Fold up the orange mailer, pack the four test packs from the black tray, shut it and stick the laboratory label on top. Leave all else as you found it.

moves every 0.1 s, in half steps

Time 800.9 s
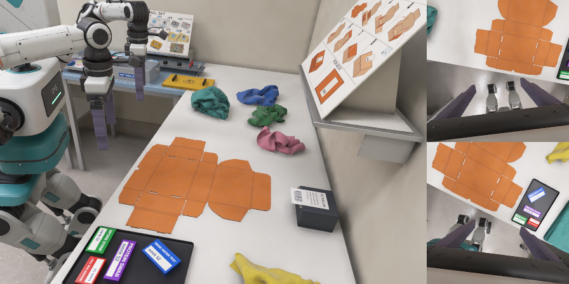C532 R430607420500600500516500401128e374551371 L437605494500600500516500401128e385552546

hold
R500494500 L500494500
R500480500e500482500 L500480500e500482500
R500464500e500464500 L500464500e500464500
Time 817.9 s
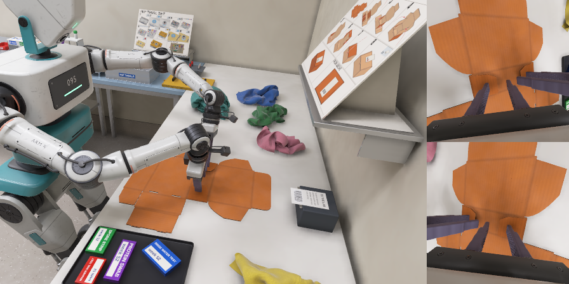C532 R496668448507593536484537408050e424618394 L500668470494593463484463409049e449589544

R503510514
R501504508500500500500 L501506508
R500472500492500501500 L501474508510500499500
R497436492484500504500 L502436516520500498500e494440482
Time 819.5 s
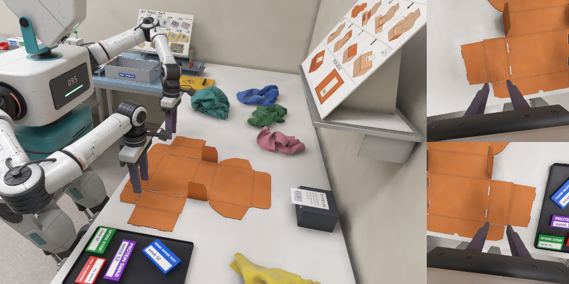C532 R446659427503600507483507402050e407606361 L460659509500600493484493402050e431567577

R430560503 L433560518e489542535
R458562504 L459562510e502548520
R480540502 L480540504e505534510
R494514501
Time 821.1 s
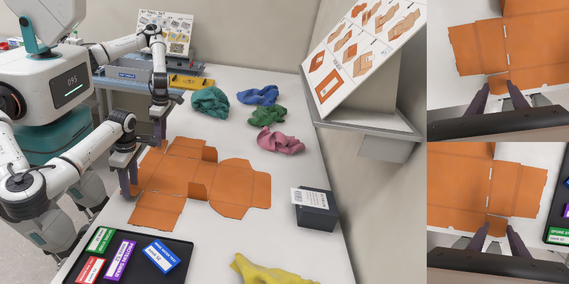C532 R439665431500600505484505401051e406610360 L451665507499600495484495401051e433574579

R507450554 L493448448494500501500e507470473
R509458569514498497500 L489458433486500501500e509478473
R512472581522498496500 L488472421478500502500e510494479
R512494585528498495500 L488494417472500505500
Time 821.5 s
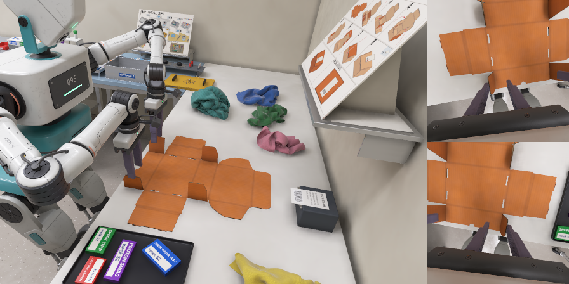C532 R441655442502599510484510402050e414606367 L449655496499599490484490402050e435568573

R512516579532500497500 L489516423469502507500
R508542564532500497500 L492542438469502507500
R506560544530500497500 L494560458470500505500
R505560528524500498500 L497560472476500502500
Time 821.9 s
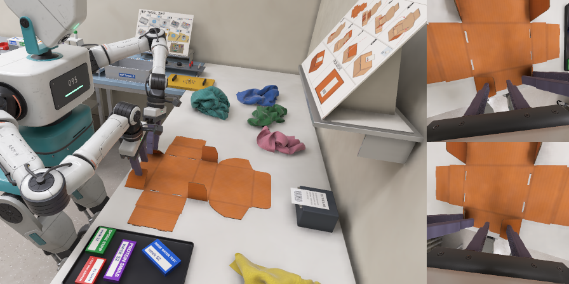C532 R443663457505594532485533407050e412615368 L447663481494594468485467407050e437576573

R502542516516500496500 L496542484484500500500
R499534508 L499534494e502514502
R500528504 L500528498
R500516502 L500514498
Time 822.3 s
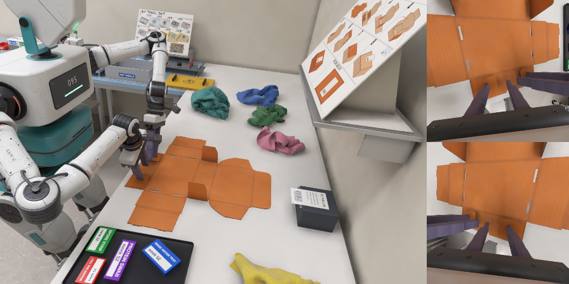C532 R443668458506593537485537408049e408620366 L446668480495593463485463408050e438580574

R500506500 L500504498502500502500
R500474496490500503500 L502472502508500501500
R499436488482500504500 L503436512518500498500
R497414468474500504500 L505414534526500496500
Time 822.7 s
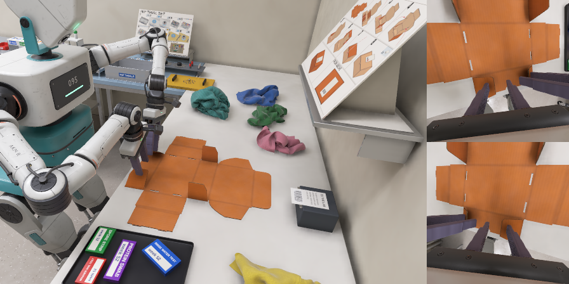C532 R443660456504596528485528405050e412615369 L447660482496596473485472405050e438576572

R497420452472500505460 L505418550528496495540
R520450476484500502460 L508444541518474498500e480452504
R543480512500498500460 L506470525506450501500e481466508
R557496527506498499500 L508484517502440502500
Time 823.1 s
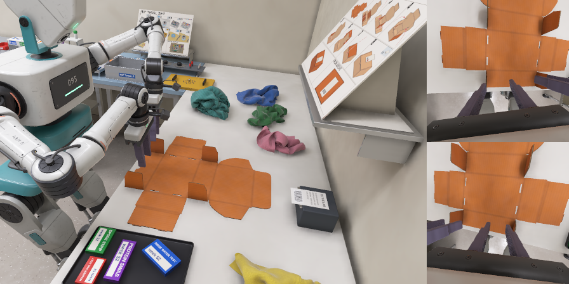C532 R448651453502598520485520403033e418606373 L449649490502598483509483402077e434565573

R559498530510500497460 L507488513500438500540
R556502535512500497478 L507492513500438500540
R552510539512500497500 L507496513500438500500e490480499
R546520542514502497500 L509500511500438500500e491478495
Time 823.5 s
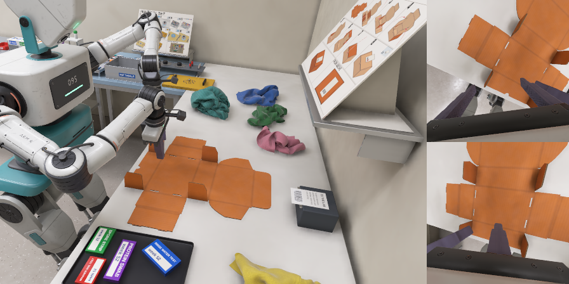C532 R461652461504596528485528405000e421607379 L451647493509598485552483417128e431561574

R540526544516502496500 L507502511500438500500e493480491
R537530547518500496500 L507502511500438500500e497482490
R533532547518500496500 L507502511500438500500e499482486
R529536547518500496500 L507504511500440500500e500482484
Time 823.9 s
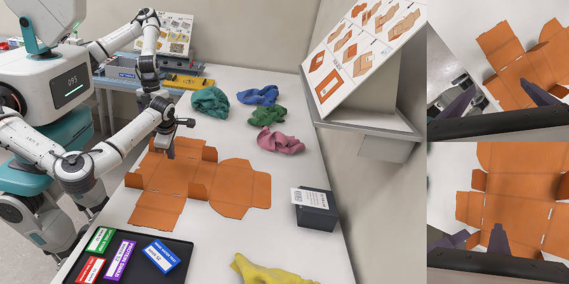C532 R468659471506592539485540409000e422613384 L452648495515598491584483449128e430557571

R529534545518500496500 L507504511500440500500e500484484
R526530542516500496500 L507502509500446500500e500486484
R521524534512502497500 L507502507500456500500e501490486
R512514519 L505502506500474500500
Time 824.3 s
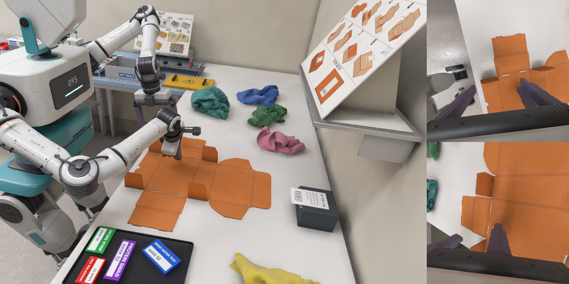C532 R473664479507587548486549414000e422619388 L453648497517598497597483481128e430554568

R505504506504500500500
hold
hold
R502524516 L500530500
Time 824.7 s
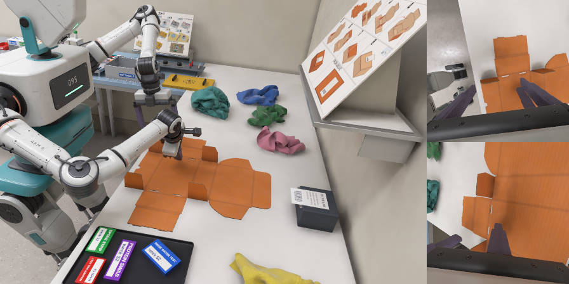C532 R474665479507587550486550415000e422620389 L454648497517598497597483484128e430554568

R505548530 L500558500
R504546526 L502554500
R503526514 L506530497
R498514504 L514510497
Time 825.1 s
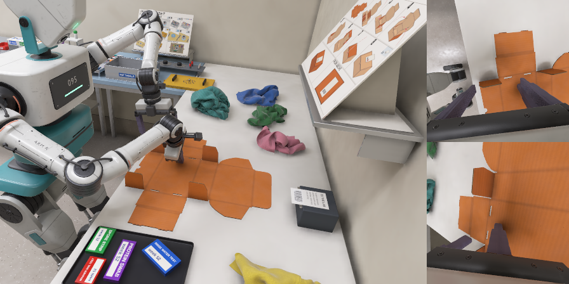C532 R475672484508586550486550415000e422622393 L454658497517598498597483484128e434558565

R498514502 L526496497
L540476496e498492496
L554460493
L575462489
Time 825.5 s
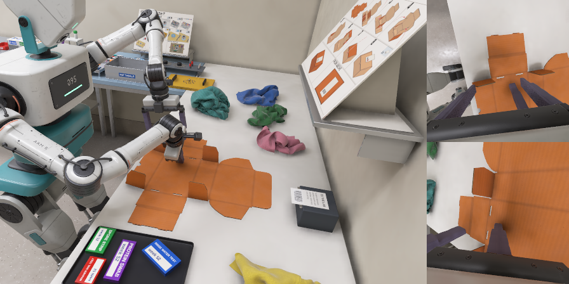C532 R475672484509586550486551415000e422622393 L463652496516599498597484484128e434557564

R496514502 L589474489
L591492489
L585508490
L575524491
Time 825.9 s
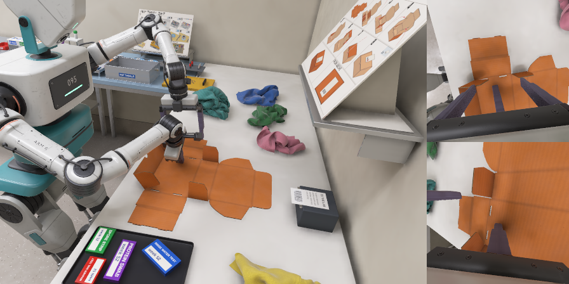C532 R475672484509586550486551415000e422622393 L480650493515599498598485484128e438561560

L566530494500500496500e519520472
L542500498500500504500
L522468500503500514500
L530474497502500522500
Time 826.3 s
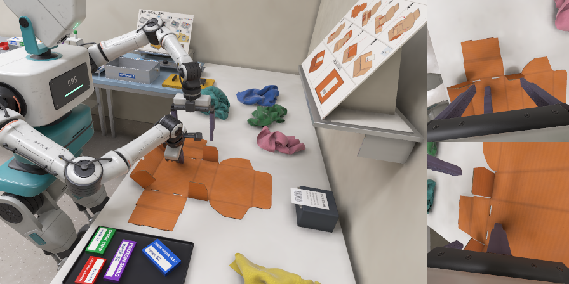C532 R475672484508586550486550415000e422623393 L488648492506600500599494484128e441563553

L544504494503500528500
L548520493505500528500
L541520492504500524500
L536520495502500518500
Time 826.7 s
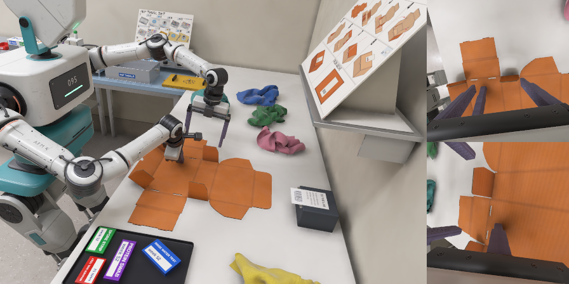C532 R475672484508586550486550415000e422622393 L497651490486599503598515484128e447574537

L522536498501500510500
L508550501
L492536503
L476506504
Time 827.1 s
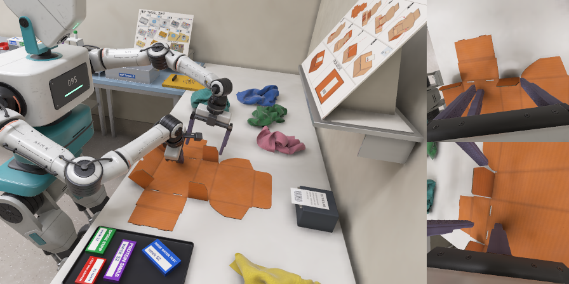C532 R475672484508586550486551415000e422622393 L497659490483599503597517484128e449581532

L462478506
L445462509500500502500
R498514500498500500500 L429462511e481450556
L415472512e478452558
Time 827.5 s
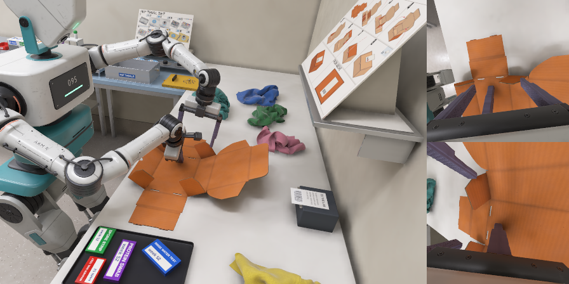C532 R475672485508586550487551415000e422623393 L485651492485599503598515484128e446572543

L413490512
L417506512500500504500
L429524511500500496500
L445534509499500488500
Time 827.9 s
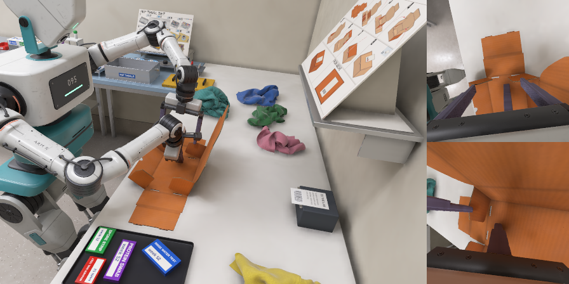C532 R475672485508586550487551415000e422623393 L470652494490599502598510484128e442565555

L480524506497500486500
L520506500497500490460
L544502496499500492460
L546508494499500494460
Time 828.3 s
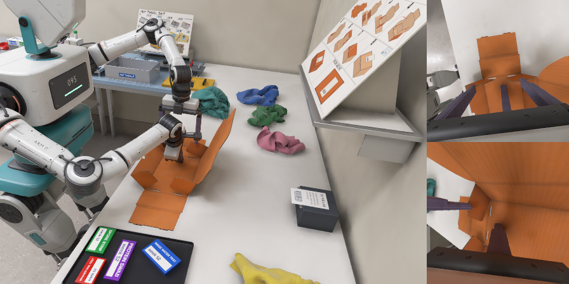C532 R475672485508586550487551415000e422623393 L473652494499600501599501484128e440564558

L530512497500500496500
L512514501500500498460
L504516502500498500460
L502520500500498500460
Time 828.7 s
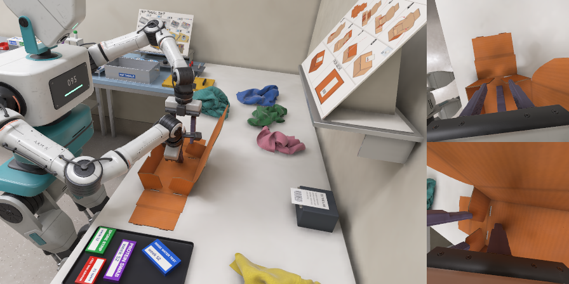C532 R475672485508586550487551415000e422623393 L476654493500600500599500484051e441565556

L502526500500500500468
R500510496 L500528502e504506496
R498478480492500503500 L500524502e504504496
R496438460484500504500 Le504508498
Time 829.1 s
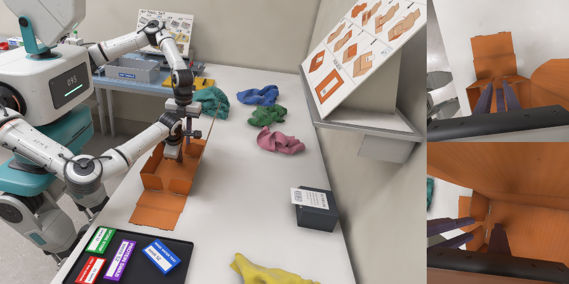C532 R474668482507588547486547413000e423621392 L476656493501600500599499484029e441565556

R495412446480500504500
R492416434478500504500
R492434418478500504500
R489452405478500504500
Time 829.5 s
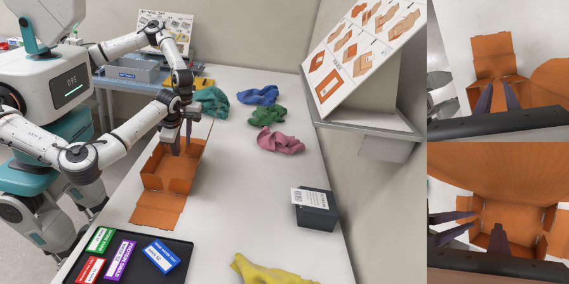C532 R472652466505594532485533407000e425608387 L476656493501600500599499484029e441566556

R488464395478500504500
R488476393480500504500
R487486391482500504500
R487496391486500503500
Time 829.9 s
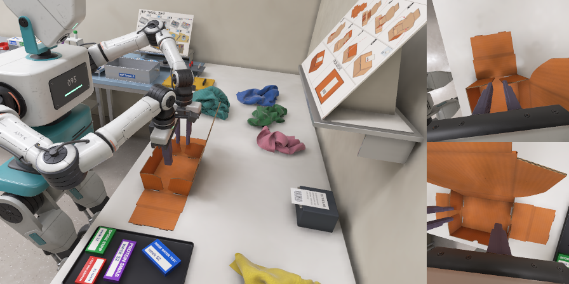C532 R468647442504598519484520403000e420602376 L476656493501600500599499484029e441566556

R488504393490500503500
R488510395494498503500
R488514395496498502500
R488516395496500502500
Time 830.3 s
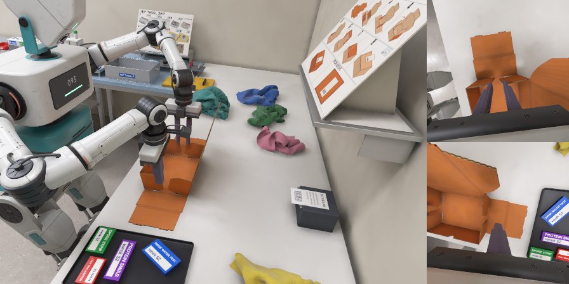C532 R464648419502599516485516402000e410602362 L476656493501600500599499484029e441566556

R488520395
R488524399498500500500
R490546413
R493568430500500500500
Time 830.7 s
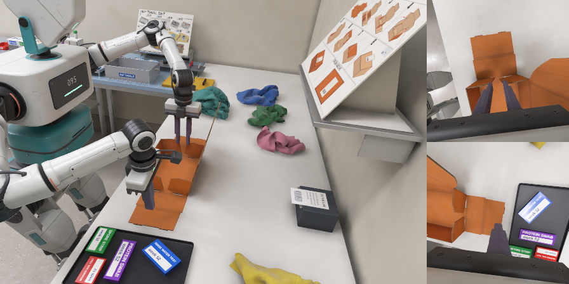C532 R461656399502599515485515402000e397604352 L476656493501600500599499484029e441566556

R496578454502500502500
R499572474504500500500
R501548490
hold
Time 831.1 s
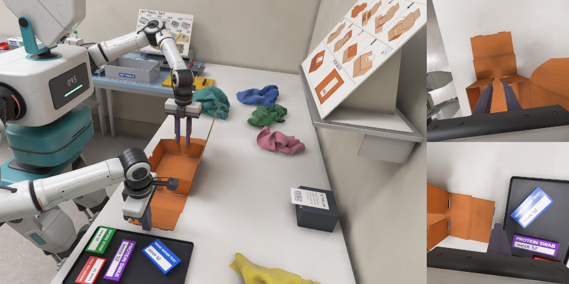C532 R460668394503598517485518403000e391609349 L476656493501600500599499484029e441565556

hold
hold
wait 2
R502502502
R504502502
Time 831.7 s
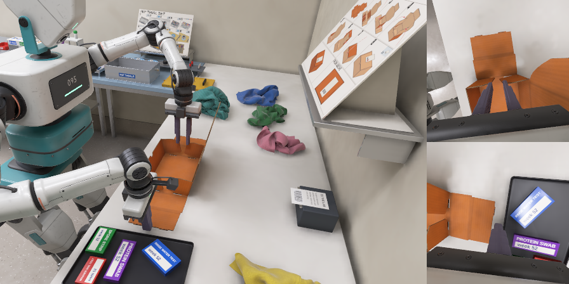C532 R460668394503598517485517403000e391609349 L476656493501600500599499484029e441565556

hold
hold
hold
R502512504 L501526512500500504480
R501522506 L502530520
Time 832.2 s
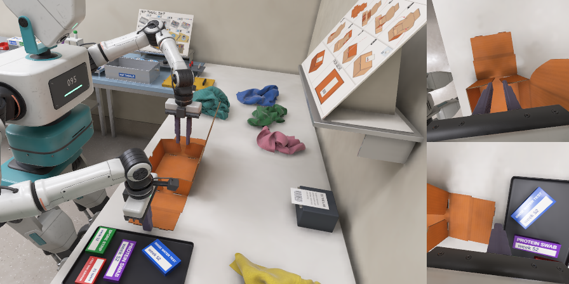C532 R460670394503598517485517403000e392609349 L476656494501600500599499484027e441566556

R500522504 L503530526
R503512506 L504522522
R504500518504500500500 L503512514
R505492530508500499500
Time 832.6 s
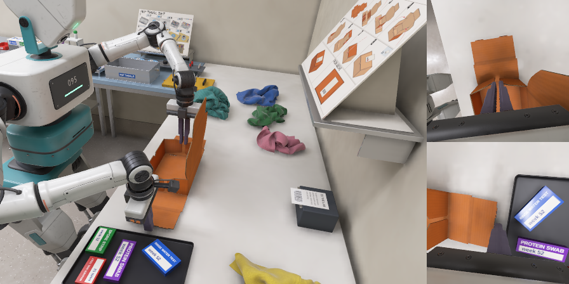C532 R461671397503598519485519403000e392610350 L476658497500600500599500484008e441567559

R505480528516500498500 L502510496
R504466522524500498500 L499510488
R504448524528500497500 L498510480
R505432534526500498500 L498512476
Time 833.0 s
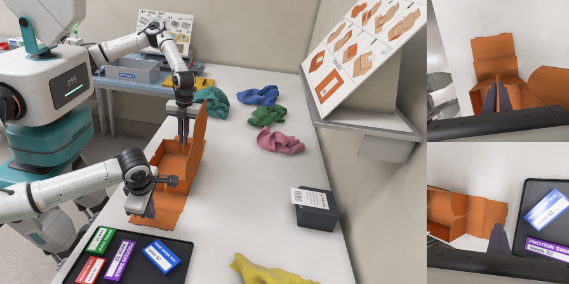C532 R462662403505593535485536408000e390610349 L476658494500600501599500484007e442567557

R509426549516500498500
R510428561506500499500 L500514496
R511434571498500500500 L500514500
R511446573492500501540 L500514500
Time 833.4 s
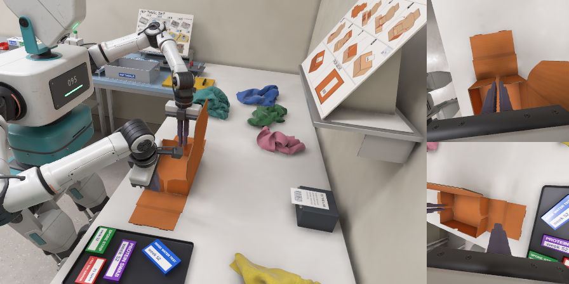C532 R463648415506592539486540409000e397607352 L476658493500600500599500484007e442567555

R510470559490500501540
R508492539492500501540
R506508525492500501540
R504514524492500503540
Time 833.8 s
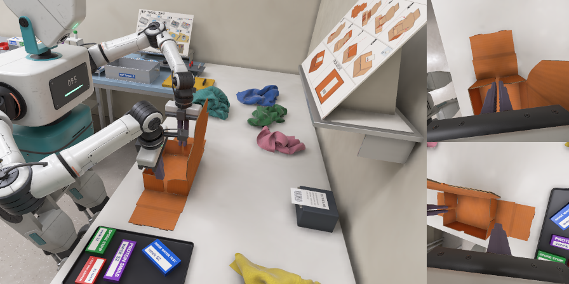C532 R465645425505595532485532406000e405604358 L476658493500600500599500484007e442567555

R505518530496500502540
R505522536498498500540
R506530540500500500540
R508538541500500500540
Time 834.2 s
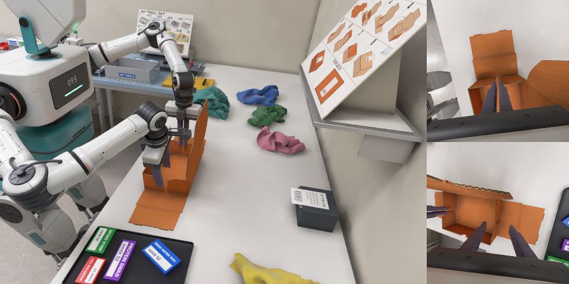C532 R466649432504595530485530406065e410606363 L476658493500600500599500484007e442567555

R507544535
R507544529500500500470
R505534530494500501500
R505524532484500502462
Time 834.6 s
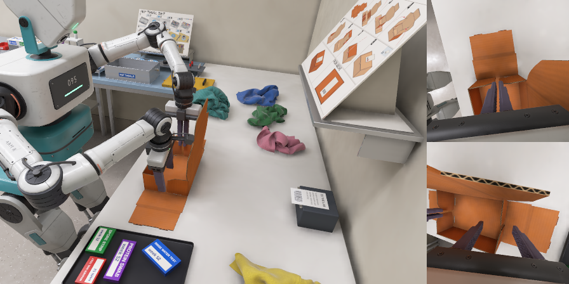C532 R467659440503596527485527405083e413609368 L476658493500600500599500484007e442567555

R504526522478500502500
R503540506474500503468
R502544496474500503500
R499540494478500502500
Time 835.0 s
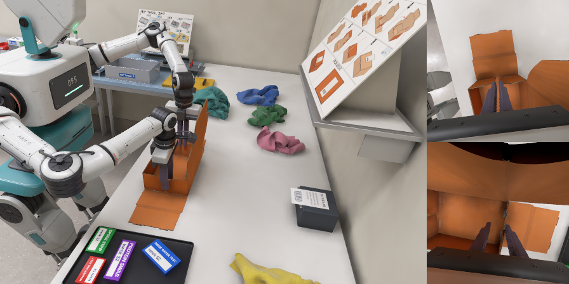C532 R468666441501600509485509402042e419608377 L476658493500600500599500484007e442567555

R499524492484500502500
R501508490488500501466
R501500490492500501500
R499500490
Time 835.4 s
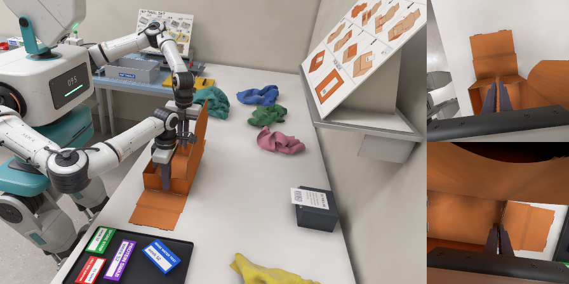C532 R467668439500600501485501401005e421608380 L476658493500600500599500484007e442567555

R499498490498500502500
R499498492
R502498496
R502498498
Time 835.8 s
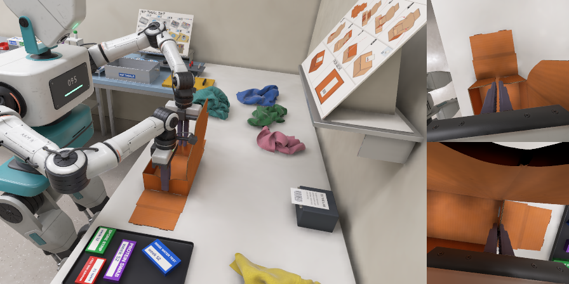C532 R467668438499600500485500401005e421607379 L476658493500600500599500484007e442567555

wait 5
R500502500
hold
hold
hold
R502458500500500500509
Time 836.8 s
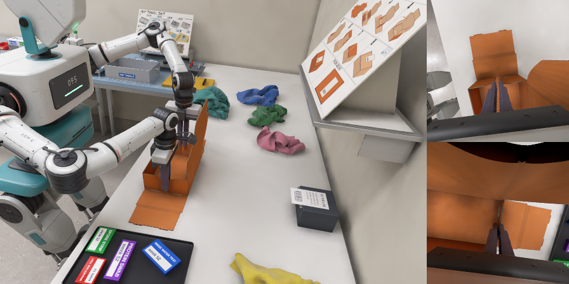C532 R467668438500600500485500401005e421607379 L476658493500600500599500484007e442567555

R502420496500500500495
R497414474502500500500
R493434448506500499500
R491458425508502499500
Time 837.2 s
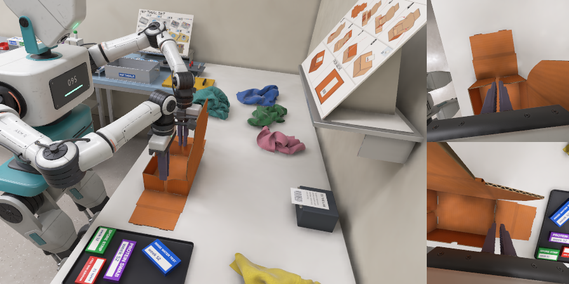C532 R466653434500600501485501401011e419600374 L476658493500600500599500484007e442567555

R490482413510502499500
R489506407510500501500
R489520407510500501500
R488534413508500499500
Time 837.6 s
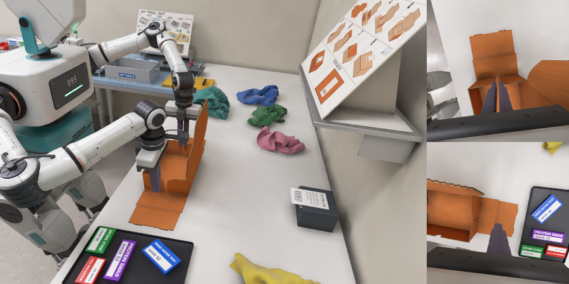C532 R463650415501600509484509402000e406601359 L476658493500600500599500484007e442567555

R490544419508500499500 L500514504
R491560429508500499500 L501514510
R494572442506500499500 L502514518
R497574466 L504514524
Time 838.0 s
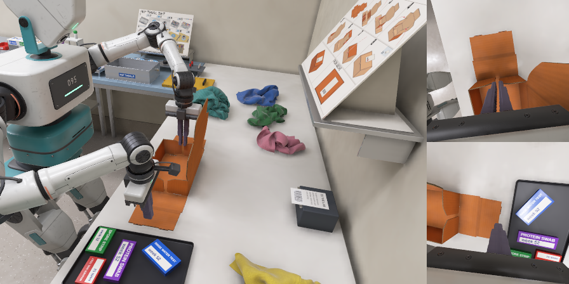C532 R460663397503599516485516403000e394606350 L476658494500600500599500484007e442567557

R501566486502500500500 L504514524
R502542496 L504514516
hold
hold
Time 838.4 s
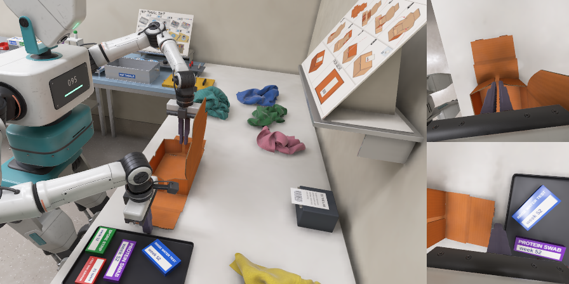C532 R460672395503598517485517403000e391609349 L476658497500600500599500484007e441567559

hold
hold
R500504502496500500500
R503508506492500501500
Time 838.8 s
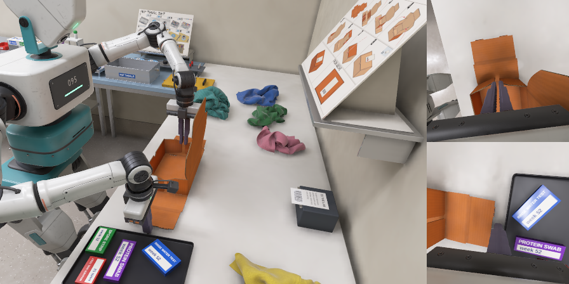C532 R460672395503599515485515402000e392609349 L476658497500600500599500484007e441567559

R504508518
R504502526
R502494520508500501500
R504484516518500498500
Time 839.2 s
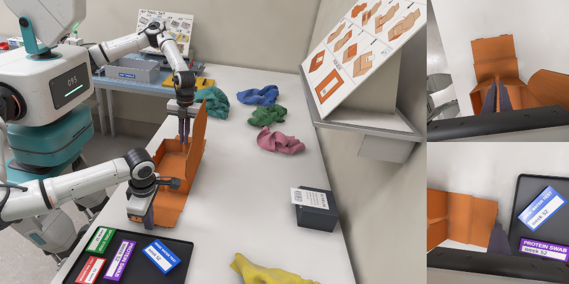C532 R461672398502599517484517403000e394610351 L477658497500600501599500484007e441567559

R503474514524500496500
R504468516526500496500
R503476514518500498500
hold
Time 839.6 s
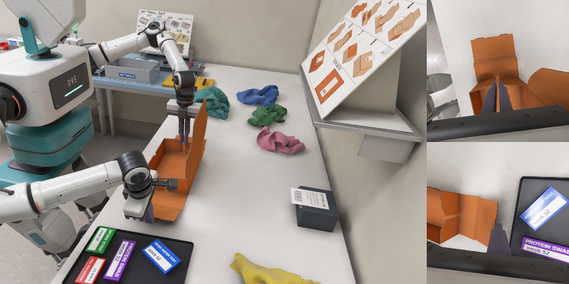C532 R461667400504595529485530406000e390609349 L477658497500600500599500484007e441567559

hold
hold
R504486520516500496500 L500512498
R505468532528500495500 L500512496
R506452540522500498500e502486498 L499512494
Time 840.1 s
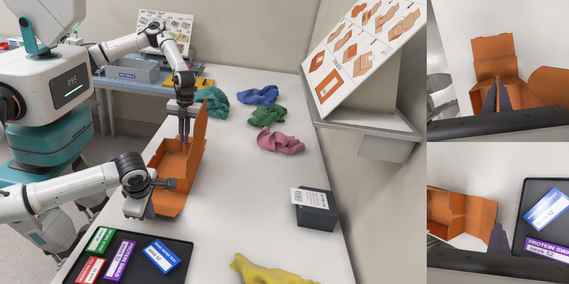C532 R461665402506593536485536408000e388610348 L477658497500600501599500484007e441567558

R509442547e519480506 L497514492
R509438555500500500500 L497514494
R510440559496500500500 L497514494
R511446567496500500500
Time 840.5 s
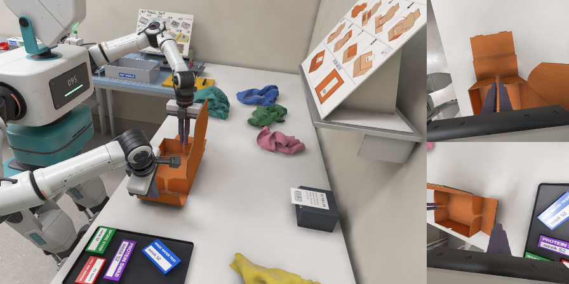C532 R463651413506592539485540409000e395605350 L477658495500600501599500484007e442567557

R511454569494500501540
R509474555492500501540
R506494540492500501540
R505508528492500501540
